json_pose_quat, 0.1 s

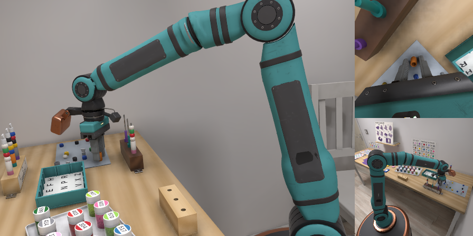R 435 -546 24, 0 0 -100, 77 64 0, 27. Base. Camera 796 363 379, -58 -77 -25, -79 62 -6
{"arm": {"position": [0.435, -0.546, 0.024], "rotation": [0.002, -0.426, -0.905, -0.001], "gripper": 0.027}, "base": [0.000, 0.000, 0.000]}

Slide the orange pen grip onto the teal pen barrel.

{"arm": {"position": [0.435, -0.546, 0.023], "rotation": [0.000, -0.426, -0.905, 0.000]}}
